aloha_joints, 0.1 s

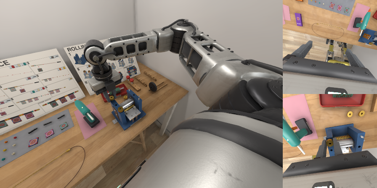R joints 95 39 -96 108 -87 86 65, 416 -133 133, 0 0 -100, 6 -100 0, 22. L joints 137 51 -102 111 -54 103 -119, 343 207 351, 0 0 -100, 0 -100 0, 110. Torso joints 388. Base. Head -40 46. Camera 102 -52 462, 53 -45 -72, -64 -77 0
[2.387, 0.892, -1.785, 1.935, -0.944, 1.791, -2.082, 1.00, 1.661, 0.679, -1.680, 1.883, -1.520, 1.499, 1.137, 0.20, 0.388, 0.000, 0.000, 0.000, -0.699, 0.804]

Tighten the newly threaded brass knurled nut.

[2.387, 0.892, -1.784, 1.935, -0.943, 1.791, -2.081, 1.00, 1.658, 0.683, -1.677, 1.887, -1.522, 1.500, 1.609, 0.00, 0.388, 0.000, 0.000, 0.000, -0.698, 0.804]
